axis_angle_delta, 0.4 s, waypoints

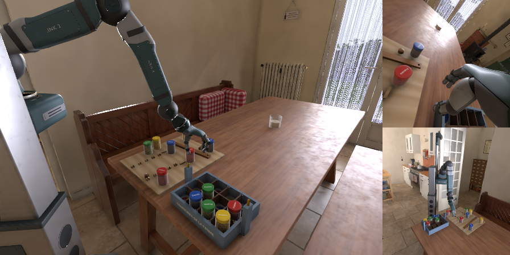R 221 -546 878, 1 -1 -100, 25 -97 1, 51, tips 15 14 125, 24 80 125, 7 80 125. Base. Camera -525 -482 1303, 92 -6 -39, -7 -100 -2

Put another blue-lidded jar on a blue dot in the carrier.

position: 14.1 6.7 0.1; rotation: -0.06 0.15 0.99 21.4; gripper: 5.1; thumb: 0.0 0.0 0.0; index: 0.0 0.0 0.0; middle: 0.0 0.0 0.0
base: 0.0 0.0 0.0
